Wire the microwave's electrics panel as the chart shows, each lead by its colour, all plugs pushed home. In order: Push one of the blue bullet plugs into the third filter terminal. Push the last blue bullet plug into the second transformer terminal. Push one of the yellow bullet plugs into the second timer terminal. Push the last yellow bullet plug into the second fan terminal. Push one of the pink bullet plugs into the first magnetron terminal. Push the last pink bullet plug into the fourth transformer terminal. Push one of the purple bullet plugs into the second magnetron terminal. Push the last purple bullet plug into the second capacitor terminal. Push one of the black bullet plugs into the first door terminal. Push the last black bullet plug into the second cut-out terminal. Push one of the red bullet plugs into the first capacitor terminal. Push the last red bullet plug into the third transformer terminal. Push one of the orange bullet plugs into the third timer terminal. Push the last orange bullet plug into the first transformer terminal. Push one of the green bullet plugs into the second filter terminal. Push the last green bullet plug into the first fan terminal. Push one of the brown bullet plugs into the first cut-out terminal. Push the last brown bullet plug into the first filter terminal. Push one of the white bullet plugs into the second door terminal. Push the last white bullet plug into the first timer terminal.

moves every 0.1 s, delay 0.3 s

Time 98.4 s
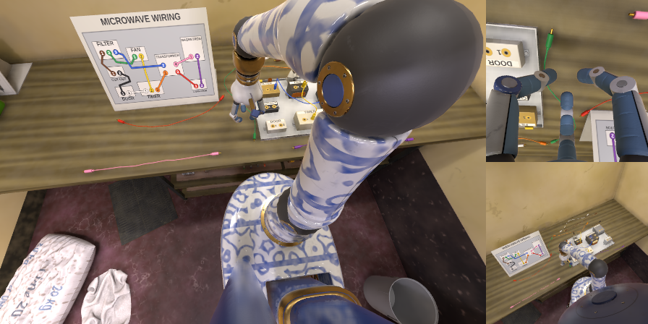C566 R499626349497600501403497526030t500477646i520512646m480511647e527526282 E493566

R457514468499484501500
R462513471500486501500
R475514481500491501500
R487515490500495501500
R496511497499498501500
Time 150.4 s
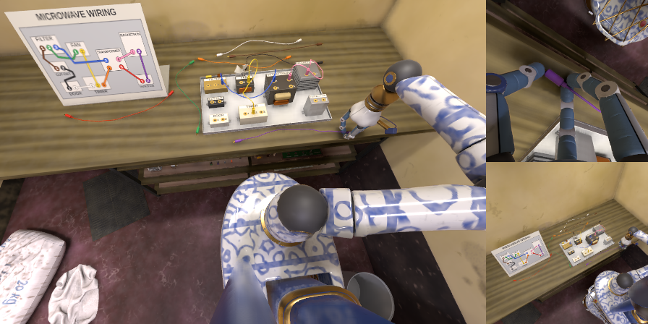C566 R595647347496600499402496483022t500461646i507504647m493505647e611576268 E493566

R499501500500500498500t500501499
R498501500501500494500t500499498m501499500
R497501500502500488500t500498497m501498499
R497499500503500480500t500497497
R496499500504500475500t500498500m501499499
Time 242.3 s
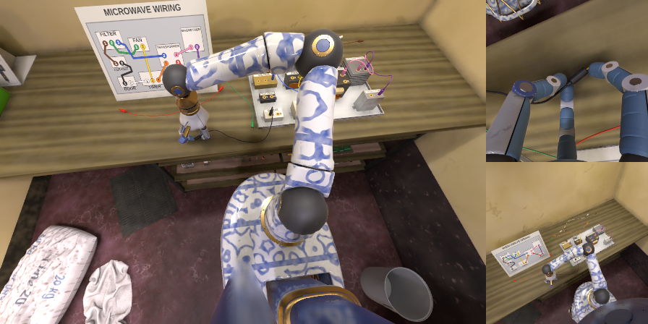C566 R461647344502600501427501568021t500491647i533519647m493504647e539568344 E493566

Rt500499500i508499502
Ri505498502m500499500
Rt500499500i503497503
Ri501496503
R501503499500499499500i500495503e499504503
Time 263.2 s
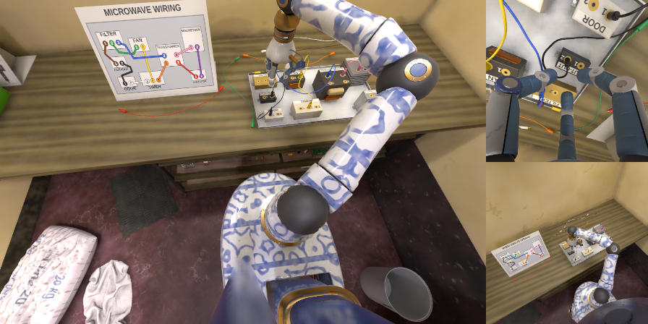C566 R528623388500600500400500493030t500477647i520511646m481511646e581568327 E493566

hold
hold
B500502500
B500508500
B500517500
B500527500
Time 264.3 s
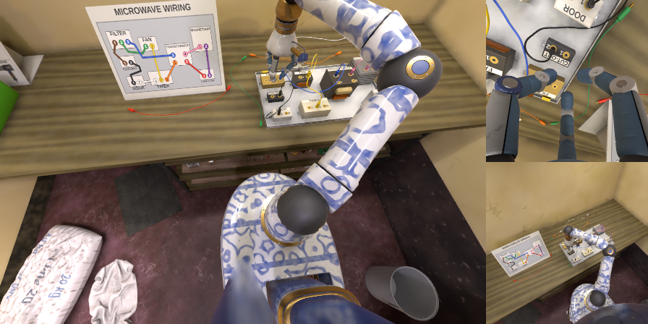C566 R528618388500600500400500493030t500477647i520511646m481511646e579566326 E493566

B500557500
B500556500
B500553500
B500549499
B500546499
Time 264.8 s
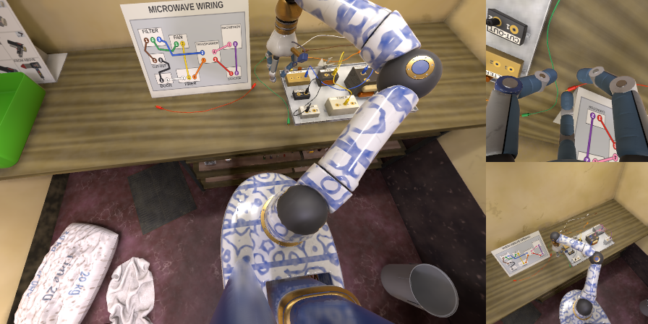C566 R528618388500600500400500493030t500477647i520511646m481511646e579566327 E493566

B500538500
B500531500
B500522500
B500512500
hold
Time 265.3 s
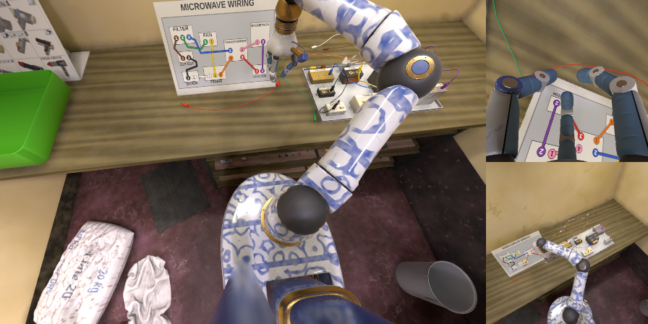C566 R528618388500600500400500493030t500477647i520511646m481511646e580566327 E493566

R501500500500500501500
hold
hold
R493501495501503502500
R484503489501507504500t500501500i499500500
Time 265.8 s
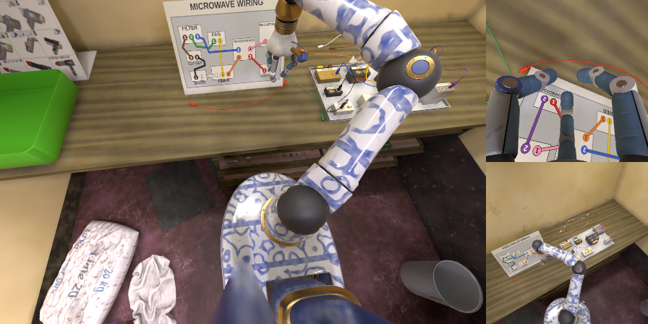C566 R528618388500600500400500493030t500477647i520511646m481511646e579566326 E493566

R473505481502512506500
R465507475503516509500
R459508470503519511500
R454508468502521513500e505494490
R452509467501521514500e503495492
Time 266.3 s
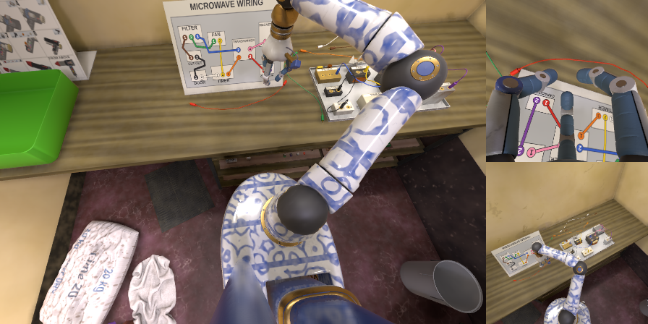C566 R522619384495600502400495502029t500478647i519511646m481511646e581565324 E493566

R453509467500521514500e500492492
R453509466499521514500e496489492
R453509467498520514500
R453509467497520514500
R452509467496520514500
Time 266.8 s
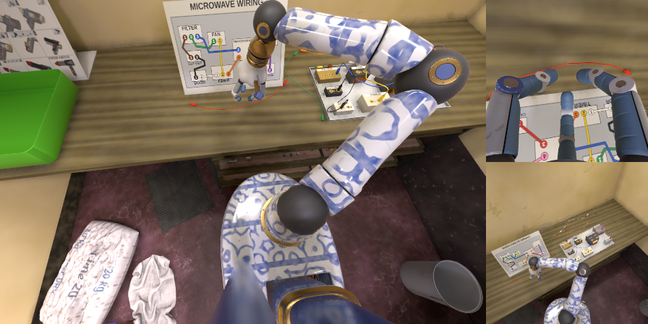C566 R498624368476597511411474537028t500478647i519511646m481511646e582561319 E493566

R452509469495520514500e473477495
R452510475494520514500e466475496
R457510496492521513500e462480502
R464510520490523512500e463491512
R474509541490521509500e473506524
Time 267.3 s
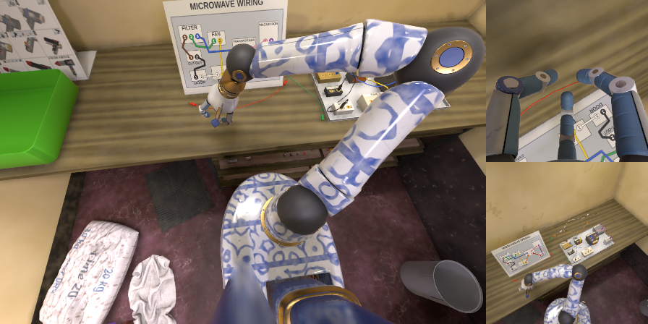C566 R473628351460590518439459568028t500478647i519511646m481511646e572549315 E493566

R482508552490519507500e481517530
R487507553491517505500e485521530
R489507549492516504500e487520526
R491505538495512503500
R495503525497508502500
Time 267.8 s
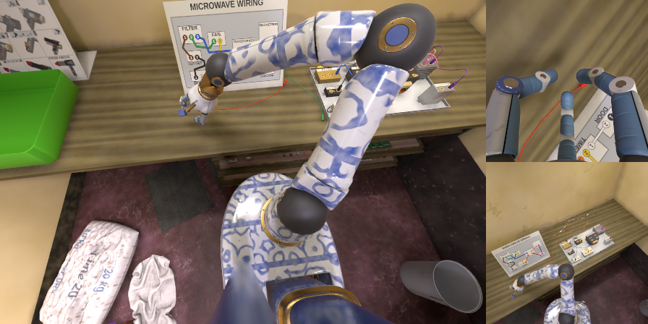C566 R456634362452586520476465591028t500478647i519511646m481511646e556548323 E493566

R498501513499505501500
hold
hold
hold
R500500501
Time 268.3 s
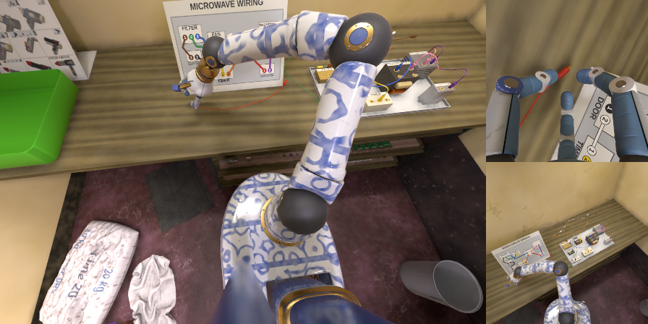C566 R452636379452586520495474597028t500478647i519511646m481511646e551555332 E493566

hold
R497502502
R493507505
R490513507500499501500
R489516507
R492517506
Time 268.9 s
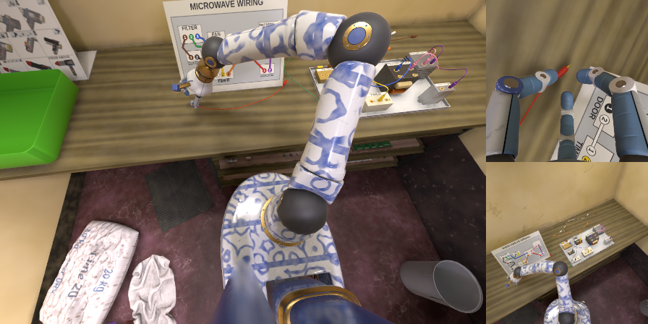C566 R451637379452585521495474596028t500478647i519511646m481511646e550555333 E493566

R495516503
R498512501
hold
hold
hold
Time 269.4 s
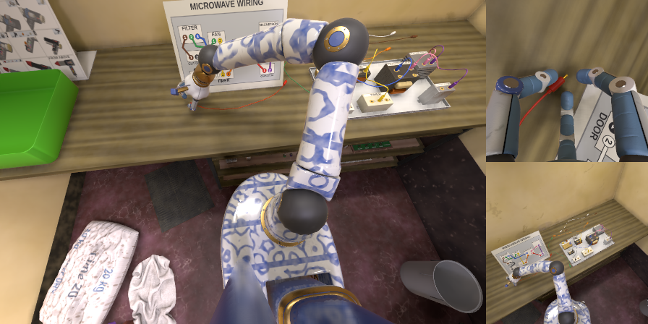C566 R447645382451585520494474596028t500478647i519511646m481511646e545560338 E493566

hold
Rt500503500i498499500m502499500
Rt500505500i496498500m504498500
Rt500505500i496497500m504498500
Rt500505500i496497500m504497500
Rt500505500i496497500m504497500
Rt500505500i496498500m504497500
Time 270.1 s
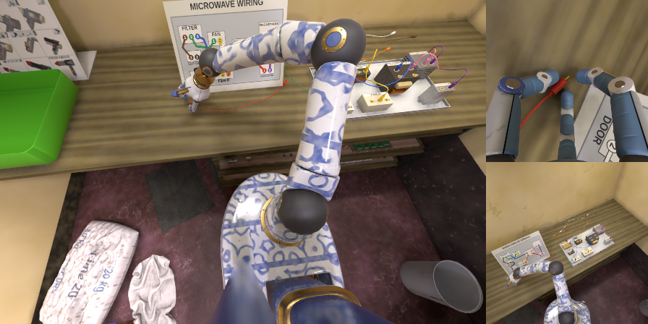C566 R447646382451585520494474596024t500481647i517510646m482511646e545560338 E493566

Rt500505500i496498500m504498500
Rt500505500i496498500m504498500
Rt500505500i496497500m504498500
Rt500505500i495497500m505497500
Rt500500499i495497500m500499500
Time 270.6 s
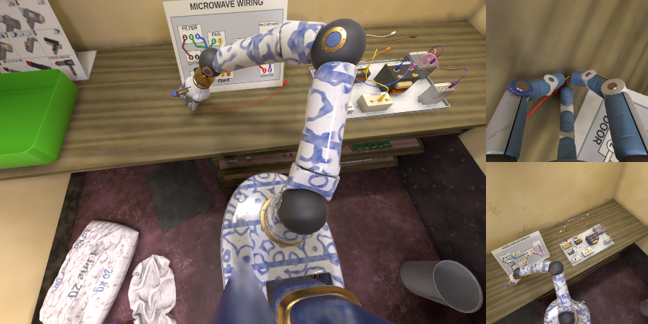C566 R447646382451585520494474596010t500489647i512507647m488507647e545560338 E493566

Rt500501499m502498499
Rt500505497i496498496m506496496
Rt500508497i494497495m509494495
Rt500508496i493496495
hold
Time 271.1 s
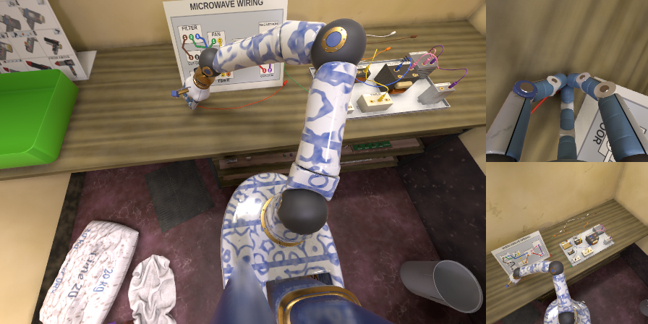C566 R447646382451585520494474596003t500491647i507504647m490506647e545560338 E493566

Rt500505498i497497498m506495497
hold
hold
Rt500503498i498498498m504496497
Rt500495499i505502499m497500498
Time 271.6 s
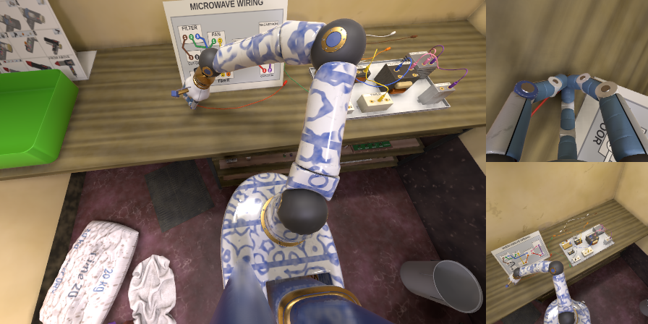C566 R447646382451585520494474596000t500493646i506504646m492506647e545560338 E493566

Rt500486500i512506501m490504499
Rt500485500i514508501m488506500
Rt500488500i511506501
hold
Rt500498500
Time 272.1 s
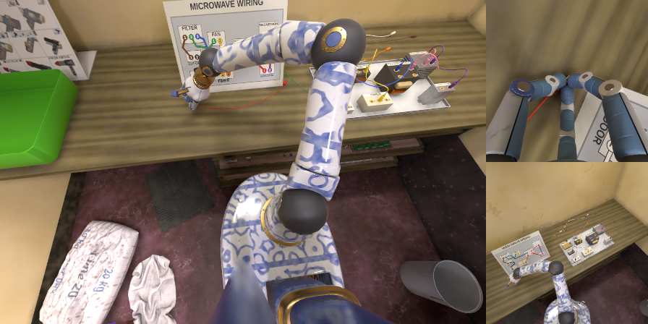C566 R447646382451585520494474596009t500487646i510506645m489507646e545560338 E493566

hold
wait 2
R500496500
R500489500
R501485500
R501484500
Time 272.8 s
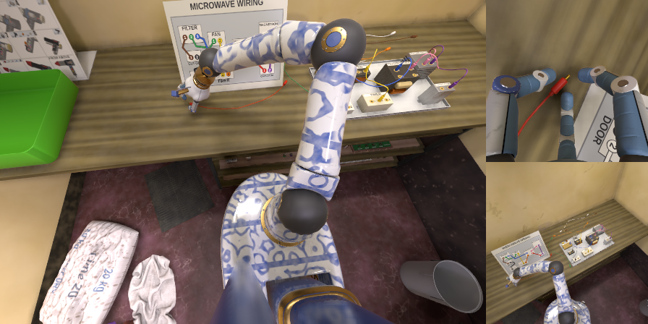C566 R447646382451585520494474596032t500476646i521512646m479512647e545560338 E493566

R500483500
R500481499
R500480500
R500481500
R500486500
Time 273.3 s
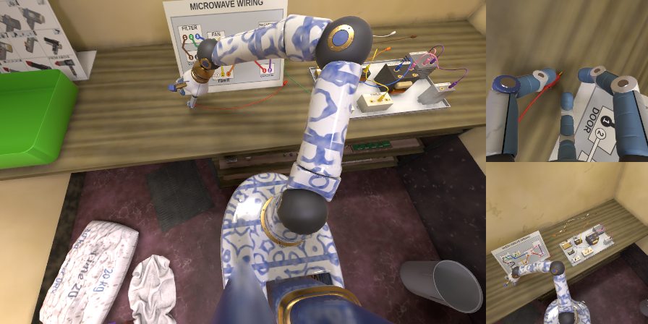C566 R447639382452585520495474596032t500476646i521512646m479512647e546558336 E493566

hold
hold
R499500500
hold
R503502498500499500500t500501500i499499500m502499500
